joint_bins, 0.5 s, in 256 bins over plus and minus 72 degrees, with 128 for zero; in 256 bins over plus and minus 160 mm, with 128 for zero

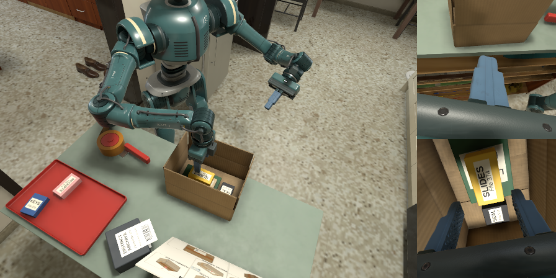R joints 81 47 -76 90 84 -96 15, 510 -257 171, 1 2 -100, -45 89 1, 59. L joints 51 34 -35 96 -84 75 -40, 507 68 247, 10 -84 -54, -99 -12 0, 0. Torso joints 477. Base. Camera 858 -570 893, -45 43 -79, 64 77 6

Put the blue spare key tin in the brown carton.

136 158 137 157 143 115 157 137 129 128 128 128 128 128 128 0 126 128 128 128
